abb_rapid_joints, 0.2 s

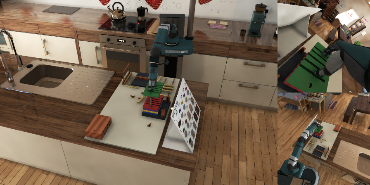R joints 11 54 49 39 3, 819 -129 212, 3 2 -100, 97 -23 2, 63, tips 14 6 124, 21 83 125, 5 86 125. Torso joints 719. Base. Camera 2266 -75 1227, -80 -9 -59, -9 100 -2
MoveAbsJ [10.9,54.3,48.6,38.9,2.8], vmax, fine, tool0;
g_MoveTo 62.6;
Set_thumb [14.4,6.4,124.4];
Set_index [21.2,82.5,125.4];
Set_middle [4.6,85.6,125.4];
Set_torso [719.1];
Set_base [0.0,0.0,0.0];

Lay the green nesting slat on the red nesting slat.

MoveAbsJ [10.8,54.2,48.7,39.0,2.8], vmax, fine, tool0;
g_MoveTo 48.1;
Set_thumb [16.3,28.4,122.4];
Set_index [20.9,68.8,123.6];
Set_middle [4.3,77.6,124.3];
Set_base [-0.1,0.0,0.0];
